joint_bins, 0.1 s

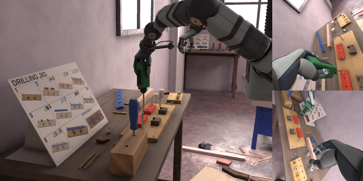R joints 165 74 54 115 78 -25 -73, 406 -320 286, -1 0 -100, 87 50 0, 22, tips 13 22 105, 20 57 106, 6 56 106, -8 34 55. L joints 129 25 62 94 41 -18 -61, 542 39 223, 3 4 -100, -63 78 1, 34, tips 22 -14 104, 16 -63 106, 3 -60 105, -11 -55 102. Torso joints 713. Base. Camera 251 1181 432, 26 -94 -23, -96 -27 0

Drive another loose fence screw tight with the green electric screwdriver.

128 128 128 128 128 128 128 68 128 128 128 128 128 128 128 128 128 128 128 128 128 128 128 128 128 128 128 61 128 128 128 128 128 128 128 128 128 128 128 128 128 128 128 128
